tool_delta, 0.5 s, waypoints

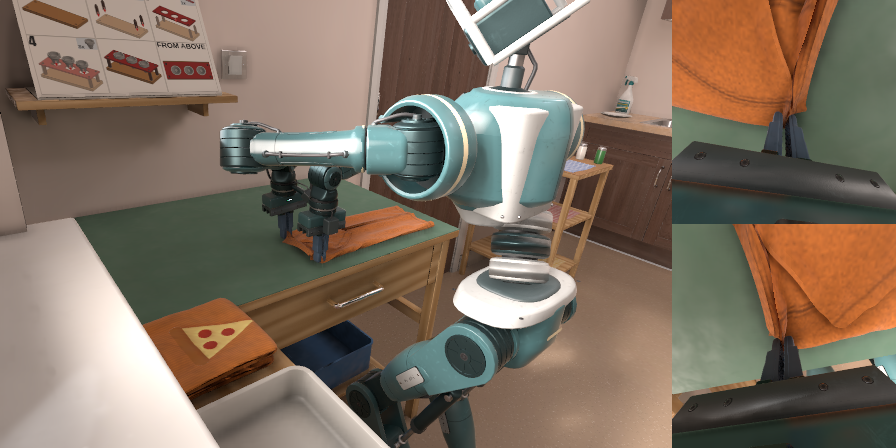R -6 499 960, -1 100 0, 78 0 63, 4. L -102 500 1085, 6 100 5, -78 8 -62, 6. Base. Camera 516, 3 39 92, 100 -7 0

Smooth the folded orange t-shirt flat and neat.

R500501480501499500496 L500498482493500500499 B500500500
